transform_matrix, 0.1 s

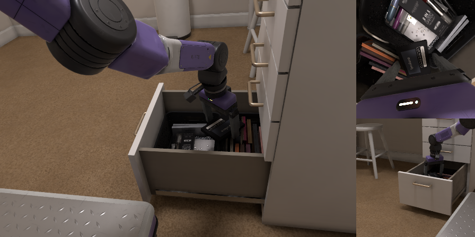R 673 -406 186, 13 -11 -99, 67 74 0, 103. Camera 33 -432 731, 76 20 -62, 17 -98 -11
matrix: -0.733 0.669 0.126 0.673 0.659 0.744 -0.111 -0.406 -0.168 0.002 -0.986 0.186; gripper: 0.103

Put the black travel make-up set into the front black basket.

matrix: -0.732 0.669 0.130 0.673 0.658 0.744 -0.116 -0.407 -0.175 0.001 -0.985 0.182
